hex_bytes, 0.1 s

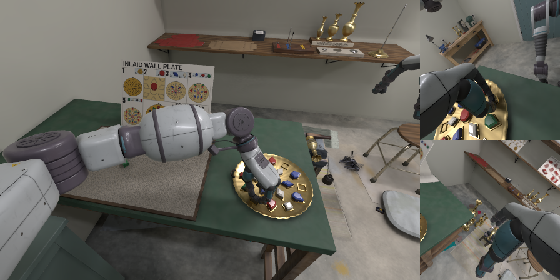R 552 293 500, 0 100 0, -11 0 99, 119, tips 21 -13 152, 30 130 154, 6 130 155. L 151 544 337, 3 100 -4, -74 5 67, 6, tips 21 -39 153, 24 -74 154, 9 -56 79. Base. Camera 1433, 0 67 74, 100 0 0

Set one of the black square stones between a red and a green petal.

800800800800800800000800800800800800800800800800801801807800800800FFF80382780E7F87DC813800800800800800800
